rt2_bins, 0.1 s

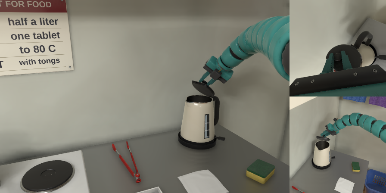R 910 -376 285, 71 14 -69, -44 -67 -59, 24. Camera 100 210 523, 90 -33 -30, -35 -94 -2

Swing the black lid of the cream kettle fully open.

0 129 124 129 140 125 121 207
